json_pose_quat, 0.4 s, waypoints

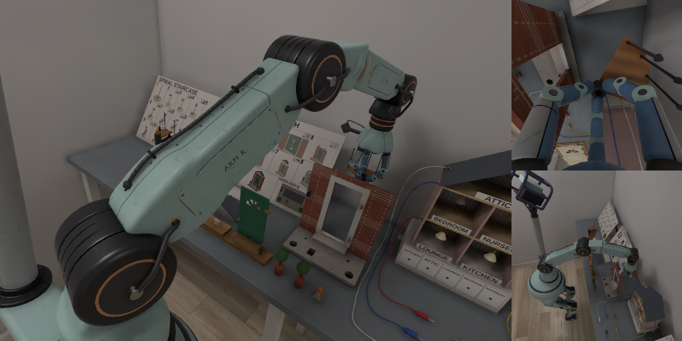R 614 -159 1013, 2 0 -100, 80 -60 1, 15, tips 0 -13 146, 15 9 146, -14 9 146. Base. Camera -145 -269 1418, 72 45 -52, 58 -81 10
{"arm": {"position": [0.614, -0.159, 1.013], "rotation": [0.003, 0.896, 0.445, 0.008], "gripper": 0.015, "thumb": [0.000, -0.013, 0.146], "index": [0.015, 0.009, 0.146], "middle": [-0.014, 0.009, 0.146]}, "base": [0.000, 0.000, 0.000]}

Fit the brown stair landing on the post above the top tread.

{"arm": {"position": [0.588, -0.053, 1.069], "rotation": [0.001, 0.799, 0.601, 0.008], "gripper": 0.001, "thumb": [0.000, -0.003, 0.141], "index": [0.002, 0.001, 0.139], "middle": [0.000, 0.002, 0.139]}}
